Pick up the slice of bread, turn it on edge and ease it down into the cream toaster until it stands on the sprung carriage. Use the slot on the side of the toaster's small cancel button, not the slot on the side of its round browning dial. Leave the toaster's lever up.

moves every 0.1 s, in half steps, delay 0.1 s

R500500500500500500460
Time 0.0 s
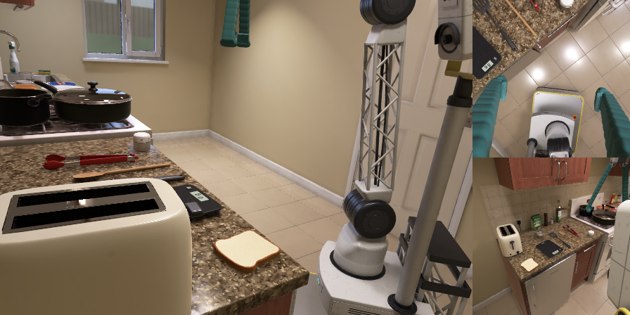C519 R500505531500600500521500598190e611464532

R503506480496498500460
R504518450488498501460
R506528423482496501500
R505534405476494502460
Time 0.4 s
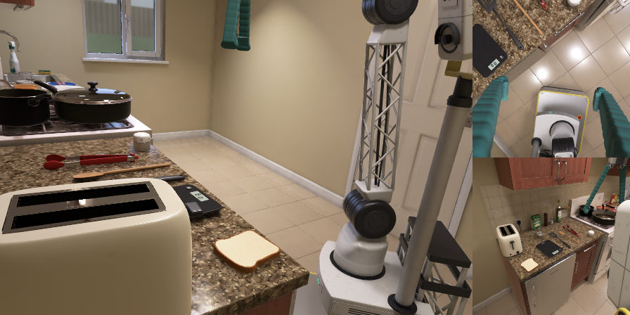C519 R500508524500600496520504598181e612464532

R507536399472494502460
R508538397472494502460
R508538397472496504460
R506540397470496504460
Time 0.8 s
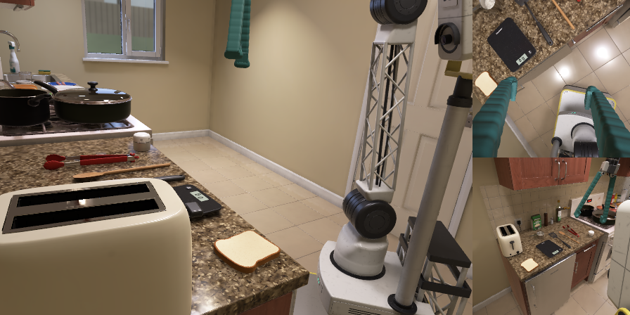C519 R502517500500597477515523596141e621463531

R509538399470494504460
R507540399470494502460
R507540399472496502460
R507542399472496504460
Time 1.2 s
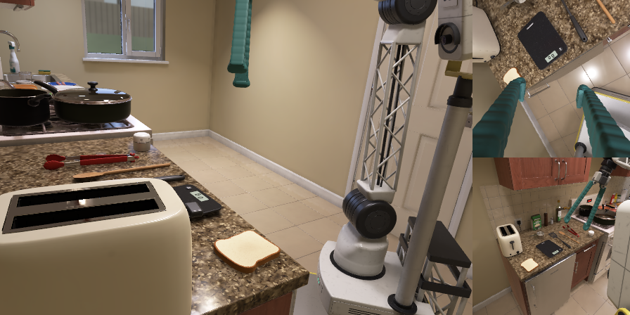C519 R503526478501591460511540591105e626463532

R509540399472496504460
R507542401472496504460
R507544401472494502500
R507544403472494502500
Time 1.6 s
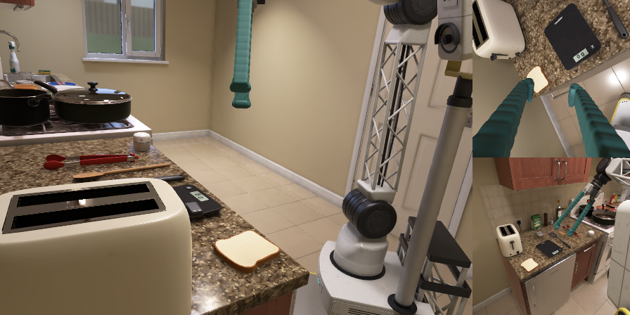C519 R505535457502583444507556583069e630463532

R505548403472496504500
R507548403472496504500
R507548405472496504500
R505550405472496502500
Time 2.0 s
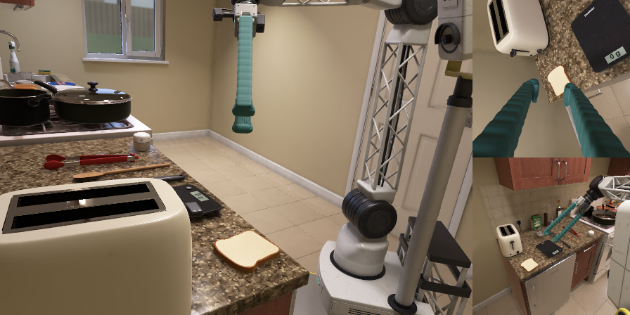C519 R507545439503573431503568573056e630463532

R507552407474496502500
R505556409474496502500
R507558409474496504500
R505562411474496502500
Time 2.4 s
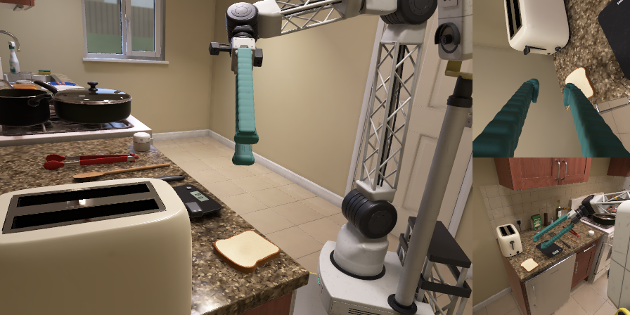C519 R508558416506557418499582557056e624463530

R506564417474496502500
R504570423474496502500
R505568435480498501500
R502564452
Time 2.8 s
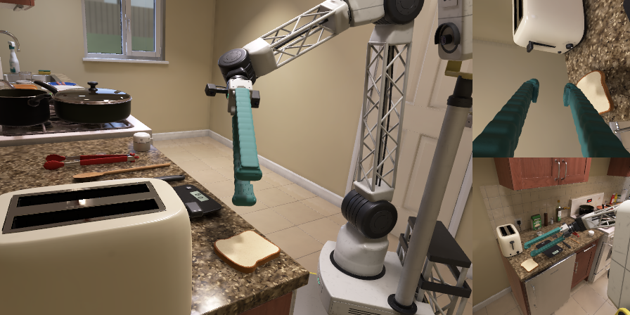C519 R510572399508543410497590543056e610465525

R500544474498500502500
R499520490
hold
hold
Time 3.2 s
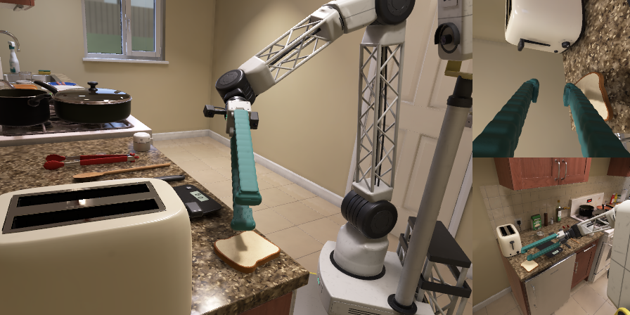C519 R510578396508542410496591542056e606465524

R500504500
R505526492
R511548487
R509550489
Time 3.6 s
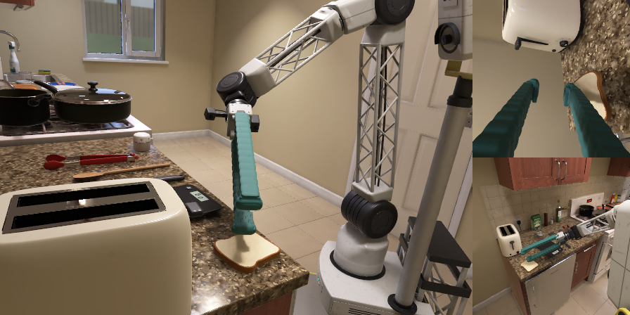C519 R511583394508542410496591542056e604466523

R506536496
R510522505502504500500
R519506515502510500500
R530500522500514500500
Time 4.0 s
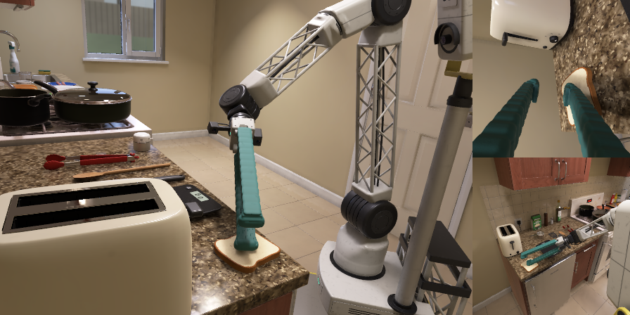C519 R514588395505542409498591542055e605465523

R534500524500516500500
R536500525502516500500
R536500525502516500500
R530500522502514500500
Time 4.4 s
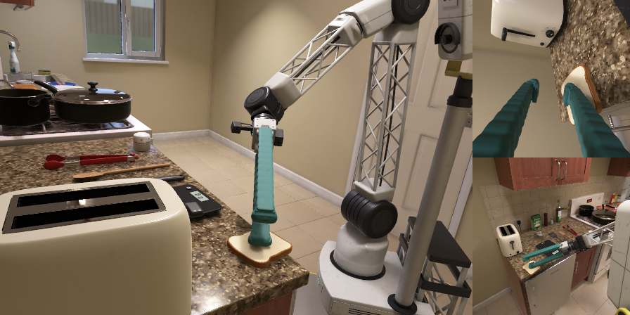C519 R521588400494541409503591541055e622463529

R523498518502512500500
R513490513
R507482512502502498500
R504482530
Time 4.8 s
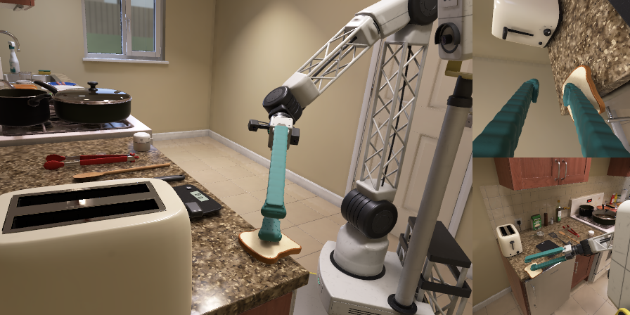C519 R524586403488542410505591541056e632463532

R510486553
R513494569
R516500575
R518506579
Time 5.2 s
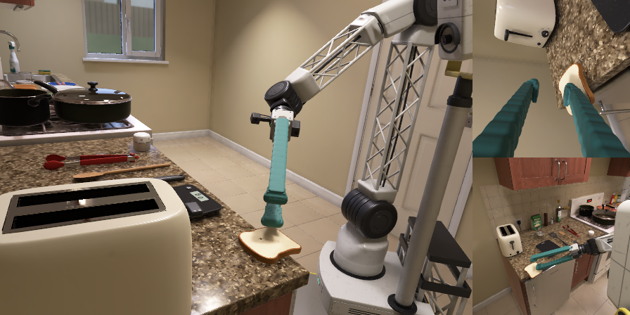C519 R527584417488541410505591541056e640463534

R518516577
R515530569
R514542557
R508552531
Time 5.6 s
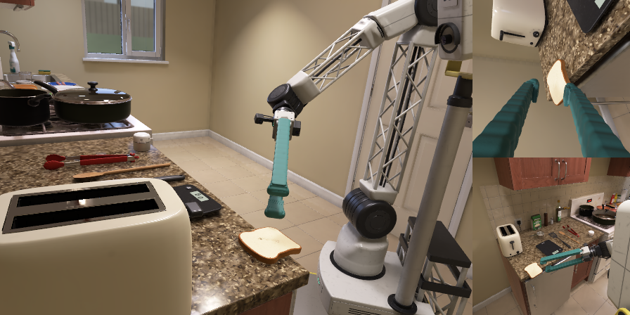C519 R530589431488541410505591541056e642463533

R503552508
R500536496
hold
hold
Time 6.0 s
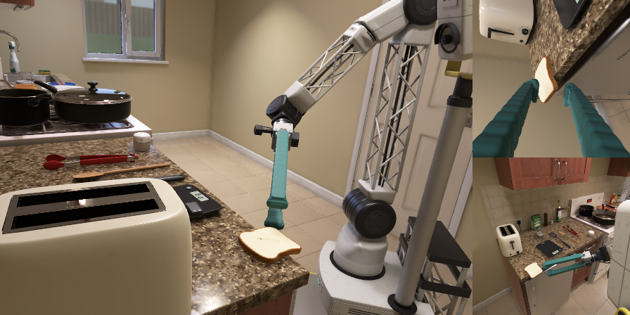C519 R531598433489541410505591541056e634463532

hold
R497508484502498500500
R494514468500496500500
R493518462500496500500
